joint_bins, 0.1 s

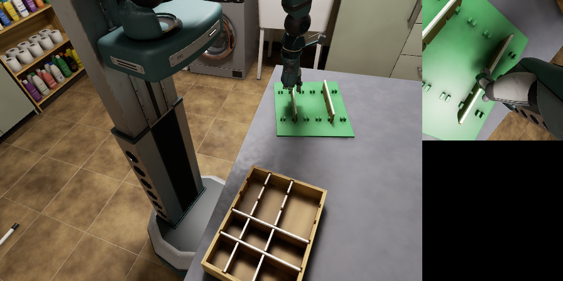R joints -56 59 110 16 127, 284 362 74, -23 51 -83, 22 -80 -55, 0, tips 52 71 98, 21 54 125, 5 40 64. Torso joints 876. Base. Camera 557 -426 671, -45 51 -73, 82 56 -11

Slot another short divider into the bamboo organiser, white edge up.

128 132 125 126 127 0 128 128 128 128 128 128 128 128 128 128 128 128 128
